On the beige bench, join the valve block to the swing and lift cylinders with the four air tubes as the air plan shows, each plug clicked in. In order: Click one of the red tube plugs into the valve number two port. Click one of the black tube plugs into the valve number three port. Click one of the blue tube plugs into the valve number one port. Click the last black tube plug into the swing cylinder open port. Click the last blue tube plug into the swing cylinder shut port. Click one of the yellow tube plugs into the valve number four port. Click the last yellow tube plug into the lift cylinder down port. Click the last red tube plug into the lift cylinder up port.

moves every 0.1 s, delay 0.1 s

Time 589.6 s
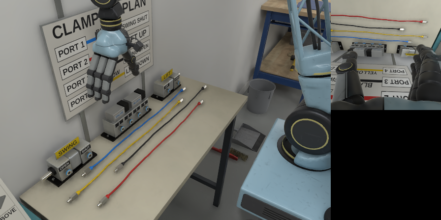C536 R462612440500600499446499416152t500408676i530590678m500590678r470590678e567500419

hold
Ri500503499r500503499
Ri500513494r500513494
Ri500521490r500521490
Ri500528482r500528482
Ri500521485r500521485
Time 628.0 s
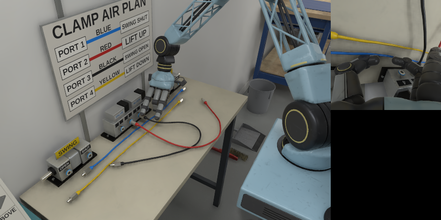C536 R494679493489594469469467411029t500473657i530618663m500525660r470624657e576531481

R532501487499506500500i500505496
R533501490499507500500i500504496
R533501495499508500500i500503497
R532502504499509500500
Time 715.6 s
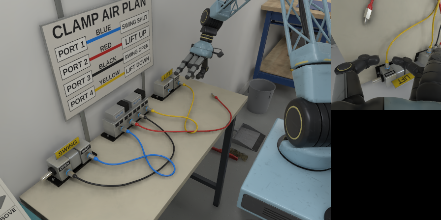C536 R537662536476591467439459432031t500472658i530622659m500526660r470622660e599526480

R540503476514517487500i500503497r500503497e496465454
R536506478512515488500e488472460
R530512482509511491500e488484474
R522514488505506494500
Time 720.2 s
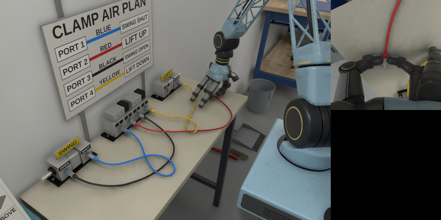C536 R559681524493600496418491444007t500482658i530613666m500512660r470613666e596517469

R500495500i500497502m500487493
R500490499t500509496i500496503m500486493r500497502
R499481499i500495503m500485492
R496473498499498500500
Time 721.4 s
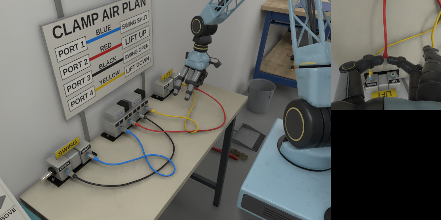C536 R530664514491599488441485421006t500483658i530603672m500512661r470603672e592512461

R464519503499494502500
R474518506t500514492i500498501m500477485r500497501
R485513507500500501500t500515491i500497501m500476484r500497501
R491508505
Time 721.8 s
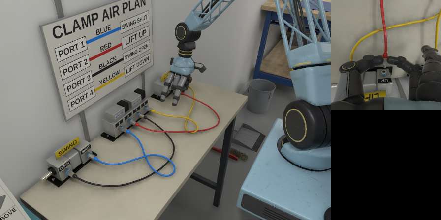C536 R516671515491599486448483417006t500483658i530601674m500512661r470599674e584520470

R497504502i500496502m500475483r500497501
hold
hold
R500499500i500498501r500498501
hold
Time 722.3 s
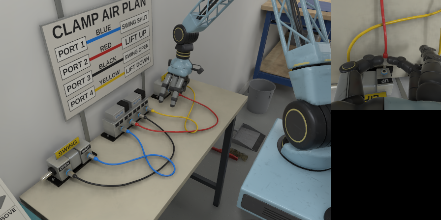C536 R514673516490599486448483417006t500483658i530596676m500512661r470596675e582522473

hold
R498499502500500499500
R496499503499499498500
R494498504
R494499504499500498500
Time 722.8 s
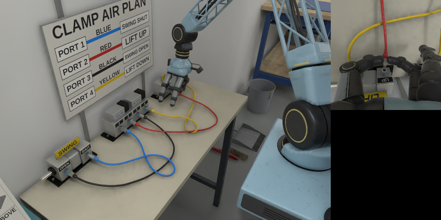C536 R513672517492599485448483416006t500483658i530595676m500512661r470594676e581522473

R496500503
R496502503
R497502502
R497502502
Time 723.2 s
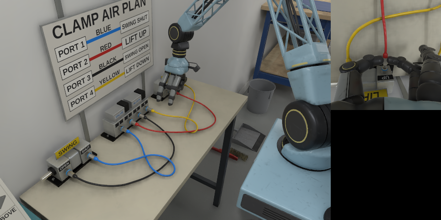C536 R511672518493599484448483416006t500483658i530595676m500512661r470594676e579524474

R496501502
R496499503
hold
hold
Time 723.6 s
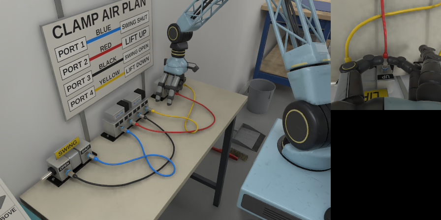C536 R510673519493599484448483416006t500483658i530595676m500512661r470594676e578525475

hold
R496499502
R494500504
R493500505
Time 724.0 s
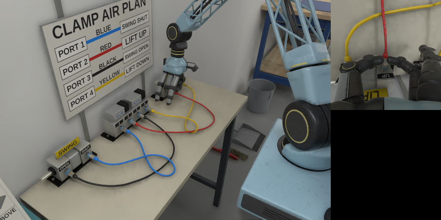C536 R509673519494599484448483416006t500483658i530595676m500512661r470594676e578525475

R493499505
R492499505
R492500506
R493500505
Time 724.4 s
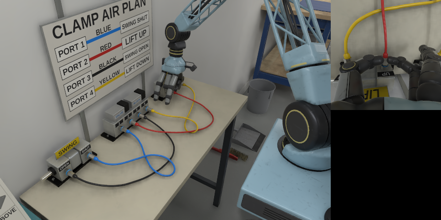C536 R508673520494599484448483417006t500483658i530595676m500512661r470594676e577526476

R495499504
R497500502
R500500501
R502499500
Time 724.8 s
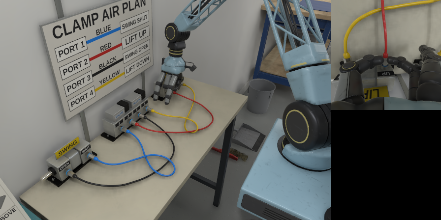C536 R508673520493599484448483417006t500483658i530595676m500512661r470594676e577526476

R503499499
hold
hold
R501500499t500508495m500486492
R500500500t500500499m500499500
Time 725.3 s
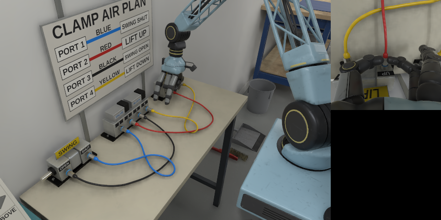C536 R508673520493599484448483416006t500483658i530595676m500512661r470594676e577526475

R499500500t500499500m500501500
Rt500499500
Rt500499500m500501500
Rt500498500m500501500
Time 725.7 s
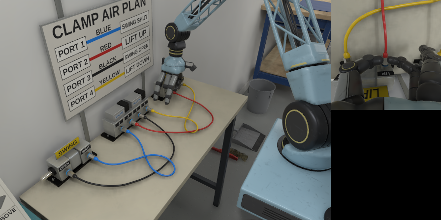C536 R508673520493599484448483416009t500482658i530595676m500514661r470594676e577526476

Rt500494500i500502499m500506500r500502499
R501499500t500498500i500511494m500504499r500511494
R503493500t500496500i500513493m500506499r500513493
R505485499t500495500i500518489m500506500r500519489
R512472491501500500500t500492500i500517489m500508500r500517489
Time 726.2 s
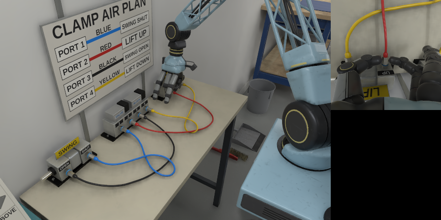C536 R509671520493599484448483416018t500478658i530605671m500519660r470604671e578525475

R519462481502500499500t500489501i500514490m500510500r500515489
R523458473504500498500t500489501i500510492m500511500r500510493
R524460470505501497500t500488504i500506495m500511502r500507495
R524463469506501497500t500488509m500511507r500504497
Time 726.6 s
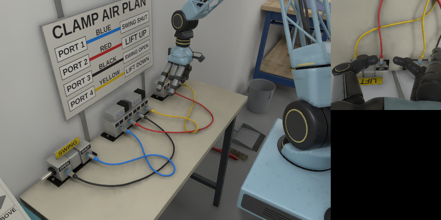C536 R516656512495599489447488416039t500467659i530621660m500530661r470622659e583514462

R524463468506501497500t500487514i500502498m500512512
R523464469505501496500t500487514m500508513
R521468473504500497500t500488510m500508510
R517474478503500498500t500489505m500511506r500502498
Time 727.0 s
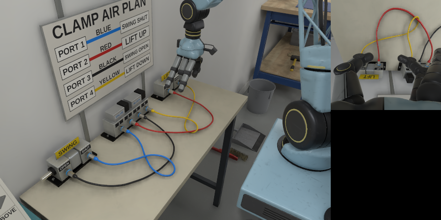C536 R526641500499600498446497416068t500452673i530624657m500544674r470623659e589501438

R512483485t500489502m500513503
R507490491t500489500m500513502
R503496497499500499500t500489499m500512500r500503497
R501499499500500499500t500489499m500512500
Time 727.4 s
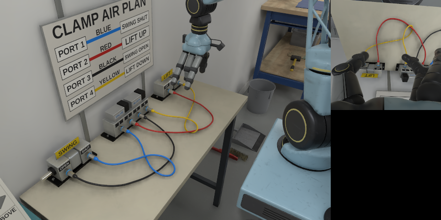C536 R531634494499600500446500416096t500438677i530624657m500557678r470622659e592496425

Rt500489499m500512499
Rt500488500m500512500
Rt500492500m500512500
Rt500487500m500512500
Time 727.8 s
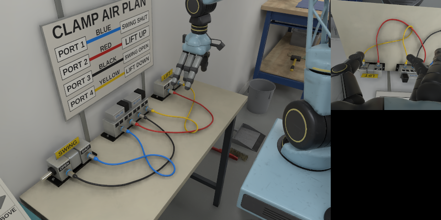C536 R531634494500600500446500416122t500426676i530624657m500572678r470622659e592496424

Rt500488500m500512500
Rt500487501m500511500
Rt500489500m500509500
hold
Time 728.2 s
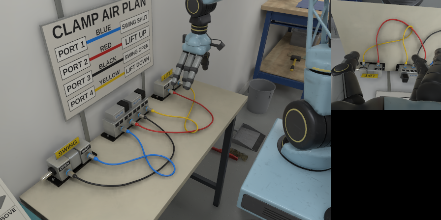C536 R531634494500600500446500416152t500412677i530624657m500587678r470622659e592496424

Rt500497499
hold
hold
hold
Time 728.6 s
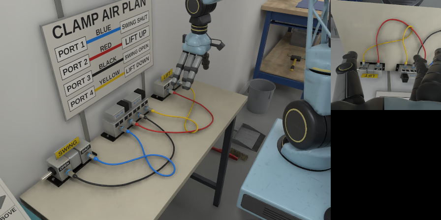C536 R531634494500600500446500416152t500408676i530624657m500590678r470622659e592496424

hold
hold
hold
hold
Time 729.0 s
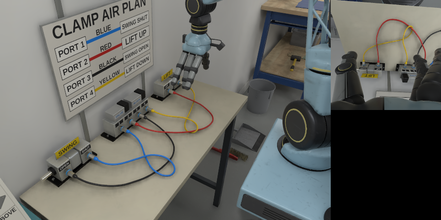C536 R531634494500600500446500416152t500407676i530624657m500590678r470622659e592496424

hold
hold
hold
hold
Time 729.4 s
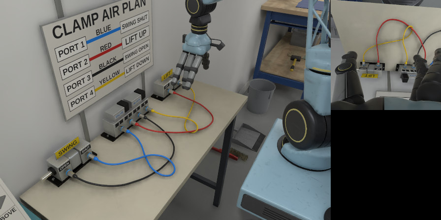C536 R531634494500600500446500416152t500407676i530624657m500590678r470622659e592496424

done
